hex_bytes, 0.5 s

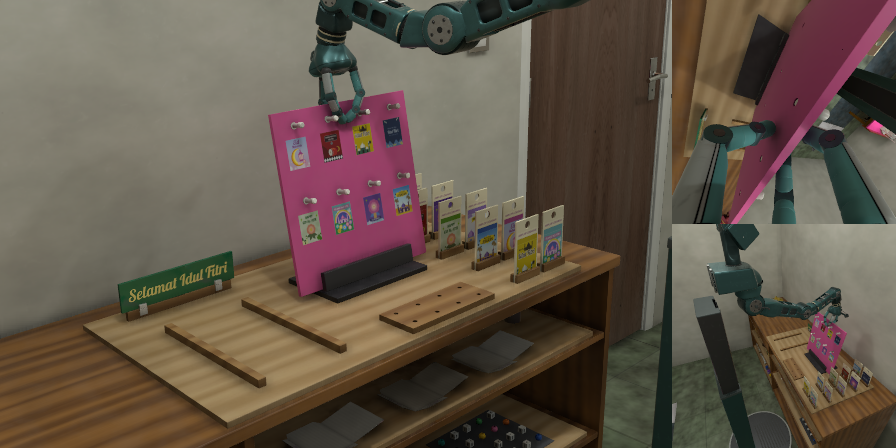R 3 320 1719, 17 94 -29, 58 -33 -74, 9, tips 0 -20 149, 7 4 150, -9 5 152. Base. Camera 676, -1 30 95, 100 4 0

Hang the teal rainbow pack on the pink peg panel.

8017F87FD800800800C768007BD82086A83680E79A83C80C800800800
